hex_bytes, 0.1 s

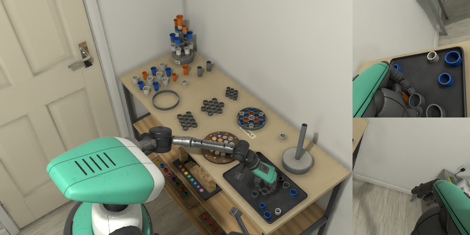R 188 1133 508, 0 100 0, 97 0 23, 96, tips 15 -12 123, 21 106 124, 4 106 125, -13 107 122, -28 104 102. L 250 1369 907, 3 100 -2, -93 4 36, 13, tips 15 -26 125, 15 -63 126, 6 -44 73, -9 -40 65, -21 -39 59. Base. Camera 1395, -6 71 70, 100 8 0

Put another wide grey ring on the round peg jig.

8008008008008008000008008008008008008008008008008008008008008008008007FE7C3800800800FFF8037E97FD8008008008017FE7F280080080080C8007F7800800800
